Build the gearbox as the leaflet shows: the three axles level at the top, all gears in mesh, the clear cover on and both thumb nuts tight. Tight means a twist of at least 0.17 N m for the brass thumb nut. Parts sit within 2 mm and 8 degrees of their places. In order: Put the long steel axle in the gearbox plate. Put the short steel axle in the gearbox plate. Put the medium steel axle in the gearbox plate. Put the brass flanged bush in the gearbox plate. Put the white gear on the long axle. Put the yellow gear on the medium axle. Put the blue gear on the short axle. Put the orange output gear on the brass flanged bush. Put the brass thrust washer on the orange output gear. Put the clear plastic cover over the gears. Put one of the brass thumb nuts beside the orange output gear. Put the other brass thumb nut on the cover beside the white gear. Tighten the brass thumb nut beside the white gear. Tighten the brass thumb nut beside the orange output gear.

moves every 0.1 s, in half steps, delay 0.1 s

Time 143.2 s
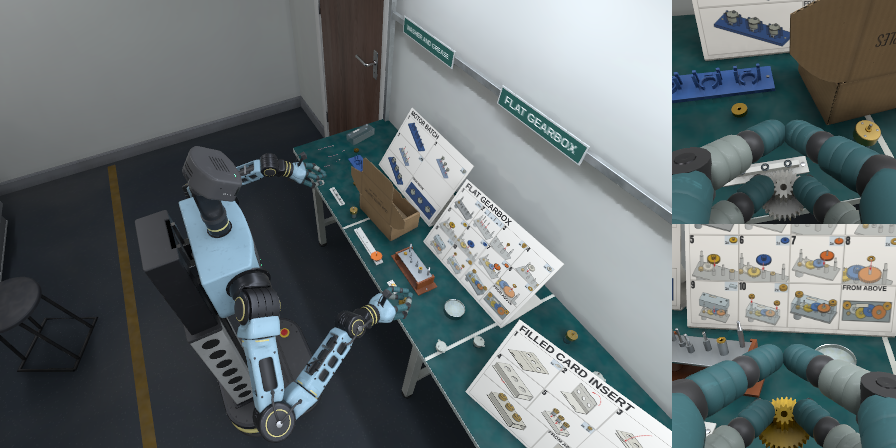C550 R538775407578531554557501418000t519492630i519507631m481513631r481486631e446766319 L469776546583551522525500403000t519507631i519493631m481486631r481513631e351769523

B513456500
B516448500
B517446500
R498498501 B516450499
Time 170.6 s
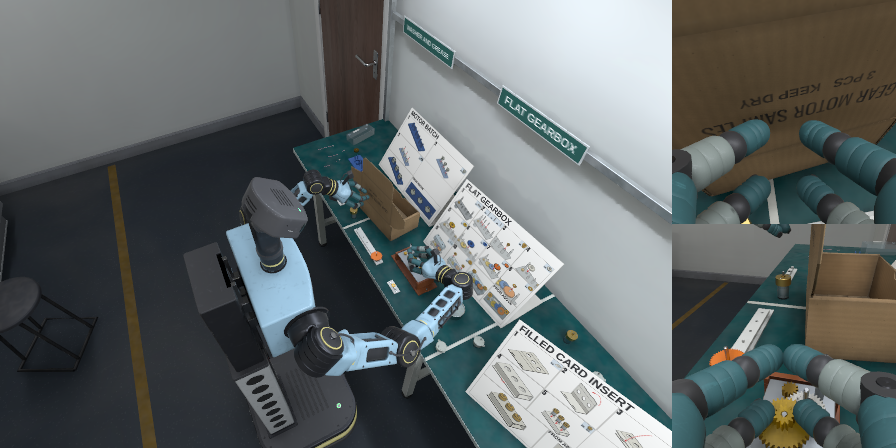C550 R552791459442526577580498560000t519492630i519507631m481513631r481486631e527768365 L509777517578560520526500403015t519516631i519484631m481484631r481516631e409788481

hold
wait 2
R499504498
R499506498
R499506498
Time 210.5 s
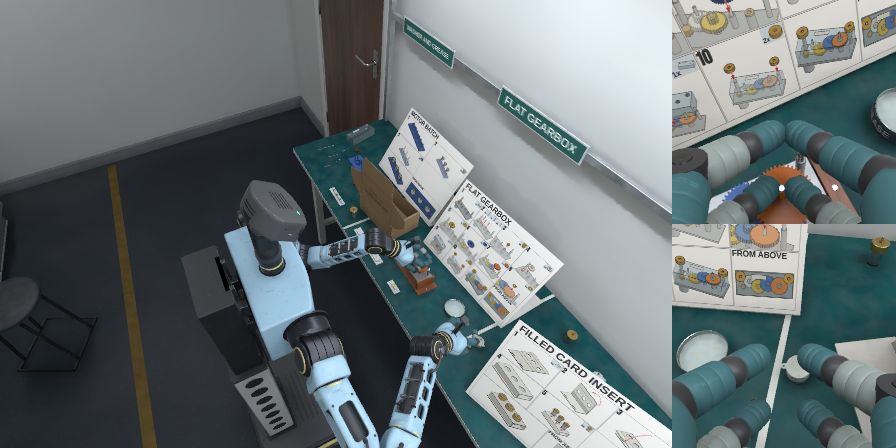C550 R578777378565560546558500418014t519485631i519515631m481515631r481484631e506742285 L560787448579562504502505400000t519507631i519493630m481490631r481508631e451791457

hold
L496502501
L496504501
hold
hold
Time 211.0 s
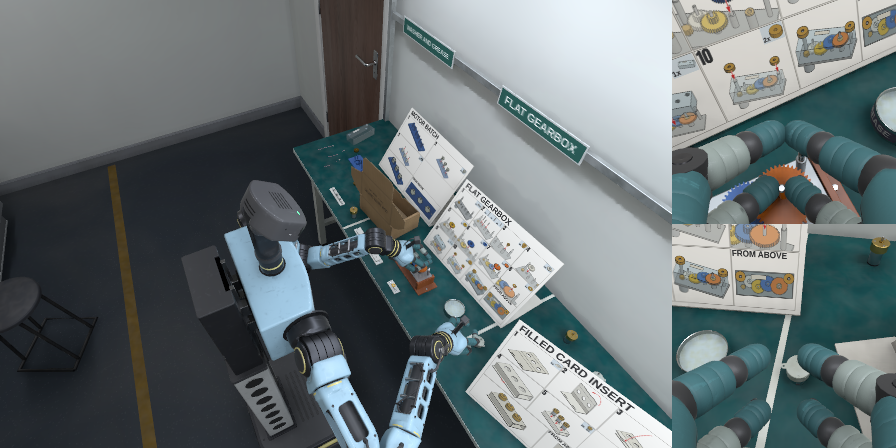C550 R578777378565560546558500418014t519485631i519515631m481515631r481484631e506742285 L560788448579561504502505400000t519507631i519493630m481490631r481508631e450791457

hold
hold
hold
R477502520500490500500t500497500i500503500m500503500r500498500 Lt500500499i500501500m500502499r500498499
R456506541500476500500 Lt500503500i500497500m500499499r500502500
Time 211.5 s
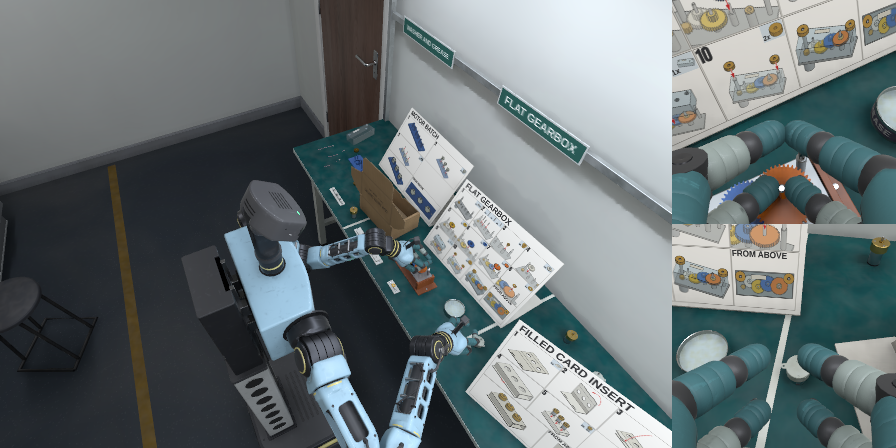C550 R578777378565560546558500418014t519485631i519515631m481516631r481484631e506742285 L560788448579562504502505400000t519507631i519493630m481490631r481508631e450791457

R431516566500456500500i500502500m500502500 Lt500507501i500493501m500496500r500505501
R413526584500440500500 Lt500507501i500492501m500495501r500506501
R407536590500428500500 L498492501m500496501
R407542590500420500500 L498486501r500503500
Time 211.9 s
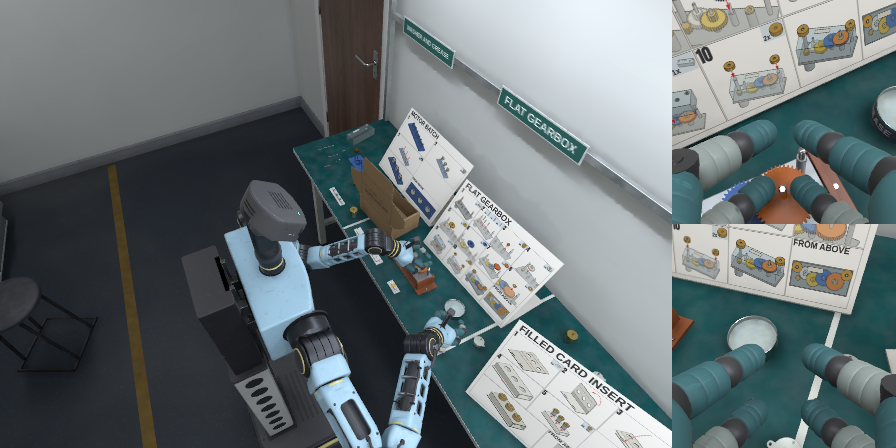C550 R568780388553560559574500433020t519482632i519518631m481518631r481482631e508741285 L560788448579562504502505400010t519514631i519487631m481486631r481513631e450791457

R408546588502418499500 L496472501m500499500
R409548590504416499500 L494458506
R405548593504418501500 L483436520498498501500
R402546596504420501500 L468416539497496499500
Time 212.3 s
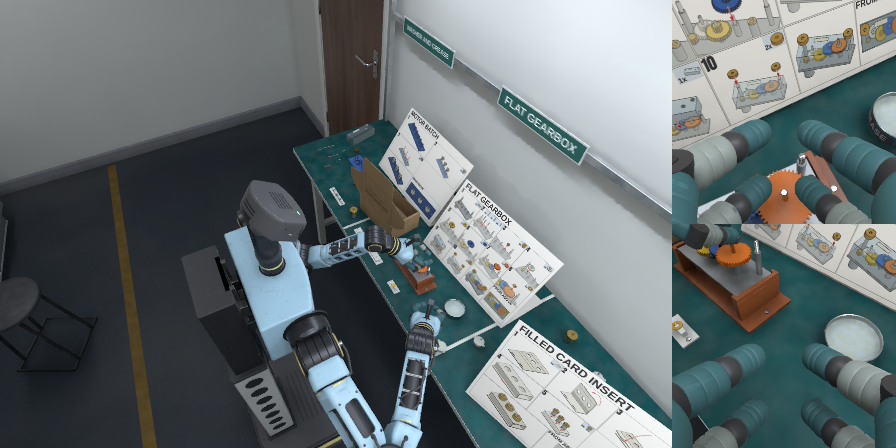C550 R552788403520560577597500475020t519482632i519518631m481518631r481482631e511751290 L559782449579562504502505400014t519515631i519485631m481485631r481515631e452790457

R409536590504432501500 L448406567497492499500
R423524575502448499500 L430408591499490498500e504494539
R446512548502468499500 L415420611497488499500e490498547
R470504526 L404436622498486501500
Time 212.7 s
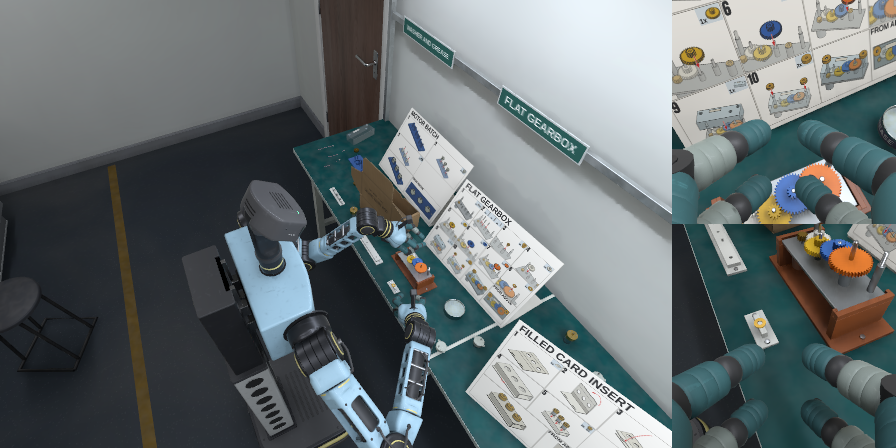C550 R540793414497559581600500503020t519482632i519518631m481518631r481482631e514761298 L552770459579561506505503400014t519515631i519485631m481485631r481515631e454790459

L398456629498486501500
L395472632498484501500
L396488636499484498500
L396502636499484498500
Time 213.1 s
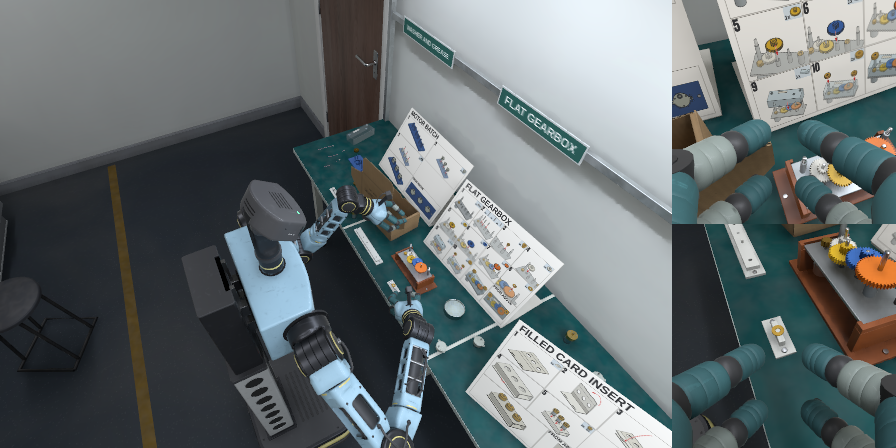C550 R538793416493559581600500508020t519482632i519518631m481518631r481482631e514763300 L535763481579561512514501401014t519515631i519485631m481485631r481515631e446791467

L396518636500484500500
L395530634498484501500
L400546628498486501500
L407558617500488500500
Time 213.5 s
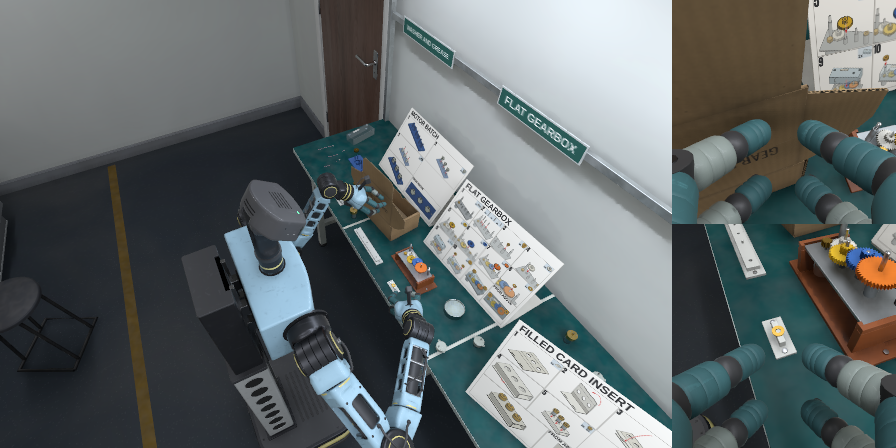C550 R538793416493559581600500508020t519482632i519518631m481518631r481482631e514763300 L519767501578560516521500402014t519515631i519485631m481485631r481515631e435793469

L423562595500490500500
L441558573500490500500
L462540546
hold
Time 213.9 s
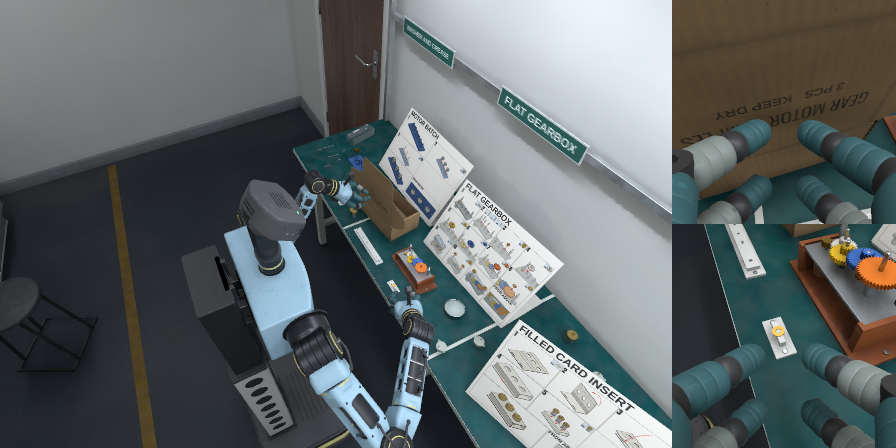C550 R538793417493559581600500508020t519482632i519518631m481518631r481482631e514764300 L509775514578560520525499403014t519515631i519485631m481485631r481515631e425795466

L490510509
hold
hold
hold
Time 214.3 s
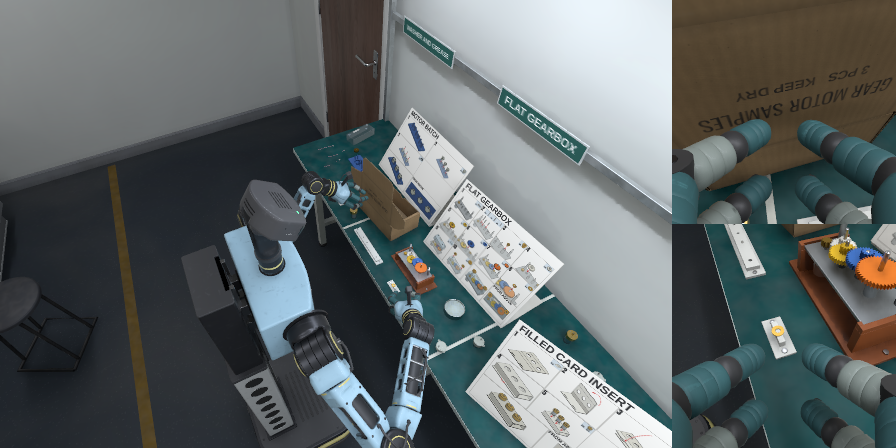C550 R538793416493559581600500508020t519482632i519518631m481518631r481482631e514764300 L508777516577560521526499403014t519515631i519485631m481485631r481515631e424795466

hold
hold
L499500498
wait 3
R494502527
R491506557
R484518597
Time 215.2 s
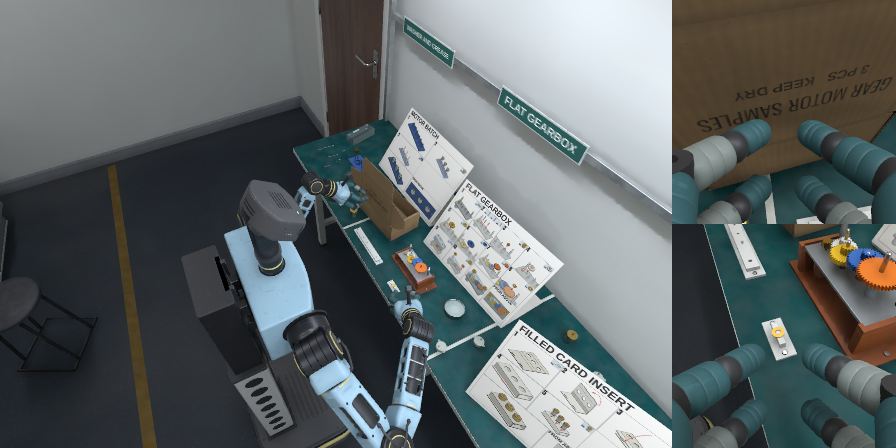C550 R537794418493559581600500508020t519482632i519518631m481518631r481482631e515764301 L508777515577560521526500404014t519515631i519485631m481485631r481515631e424795466

R482532621
R482544621
R482552602 L497498499
R485552566499500498500
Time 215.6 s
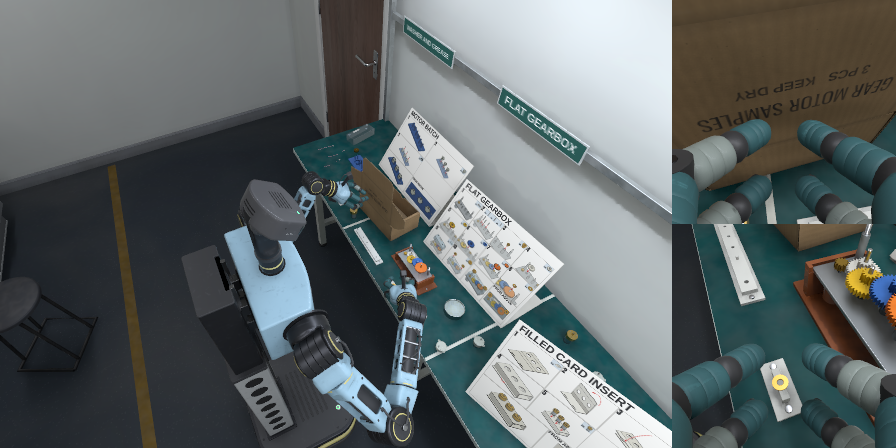C550 R535799435493559581600501508020t519482632i519518631m481518631r481482631e517774316 L508777516577560521526500404014t519515631i519485631m481485631r481515631e424795466

R490546535
R494536514
R499524503
R498514501
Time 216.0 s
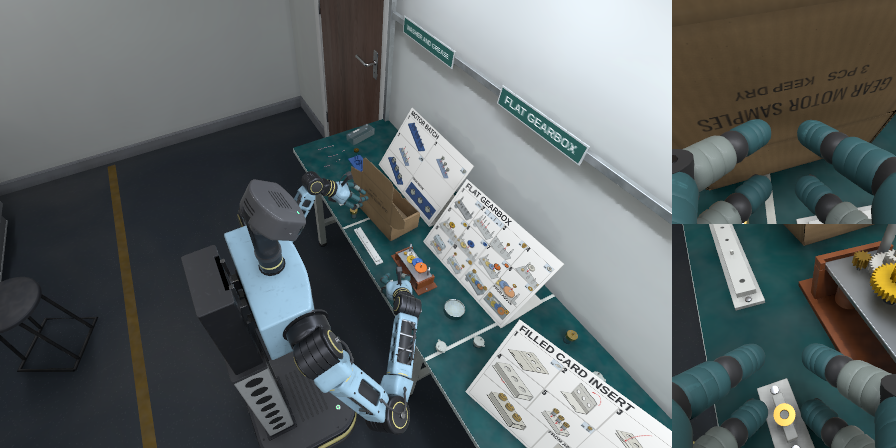C550 R534806442493559581600500509020t519482632i519518631m481518631r481482631e516779324 L508777515577560521526499404014t519515631i519485631m481485631r481515631e424795466

hold
hold
hold
hold
Rt500506500i500495500m500495500r500506500
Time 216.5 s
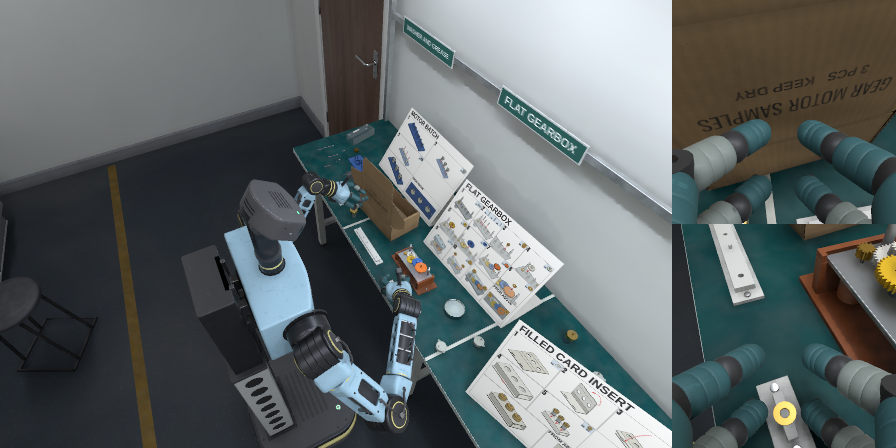C550 R534807442493559581600500508020t519482632i519518631m481518631r481482631e516779324 L508777515577560521526499404014t519515631i519485631m481485631r481515631e424795466

hold
Rt500506500i500495500m500495500r500506500
Rt500506500i500495500m500495500r500506500
Rt500506500i500495500m500499500r500501500
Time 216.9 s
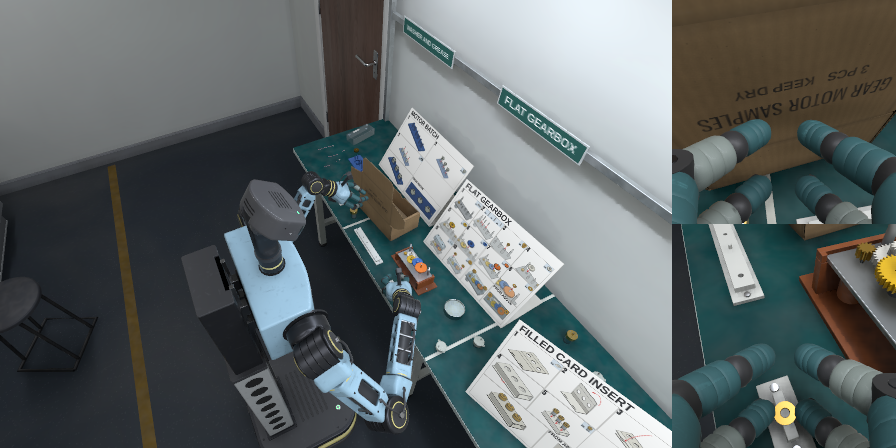C550 R534807442493559581600500508009t519488632i519513631m481514631r481487632e516779324 L508777515577560521526499404014t519515631i519485631m481485631r481515631e424795466

Rt500506499i500495500
Rt500505499i500495500
Ri500495500r500501499
Rt500501499i500498499m500495498r500505498
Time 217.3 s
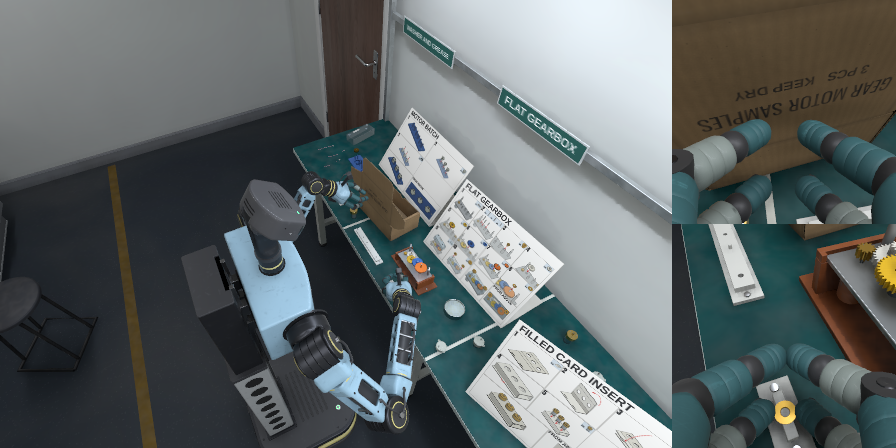C550 R534807442493559581600500508000t519494631i519508631m481514632r481487632e516779324 L508777515577560521526499404014t519515631i519485631m481485631r481515631e424795466

Rt500501499
hold
Rm500496499
hold
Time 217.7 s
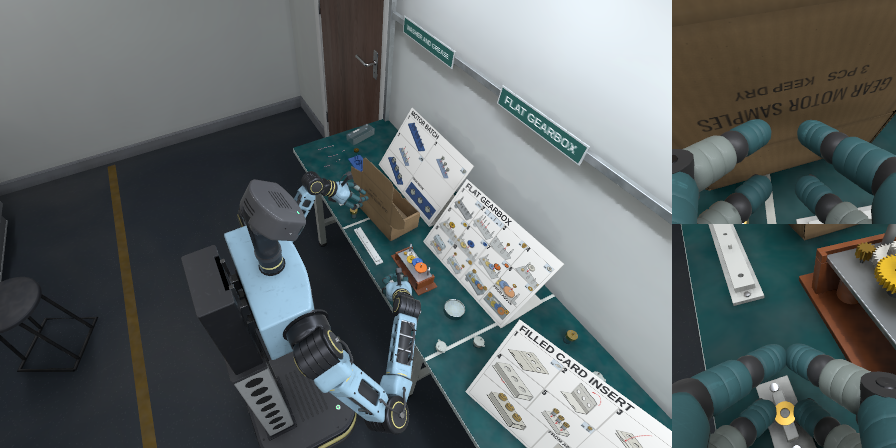C550 R534807442493559581600500508000t519494631i519508631m481513631r481488631e516779324 L508777515577560521526499403014t519515631i519485631m481485631r481515631e424795466

hold
hold
hold
R499494498
R499488498
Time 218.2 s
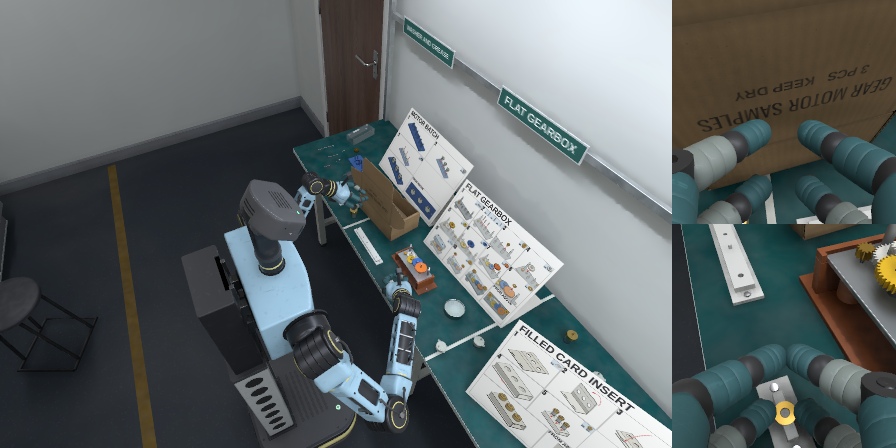C550 R534807442493559581600500508000t519494631i519508631m481514632r481488631e516779324 L508777515577560521526499403014t519515631i519485631m481485631r481515631e424795466

R499478498500504500500
R501468497500510500500
R505454496500522500500
R509438495500536500500
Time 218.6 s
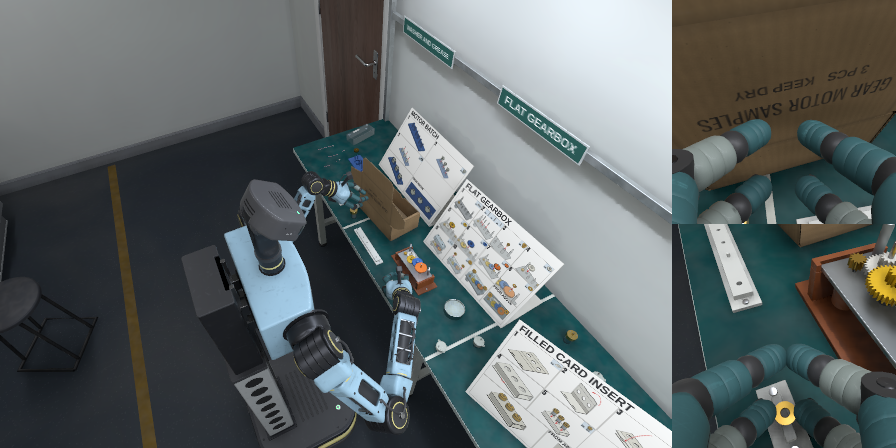C550 R534804442496559581600500506000t519494631i519508631m481514632r481488631e516779324 L508777515577560521526499403014t519515631i519485631m481485631r481515631e424795466

R520424490500552500500
R531418486500566500500
R546418479502576499500
R557424474502578499500
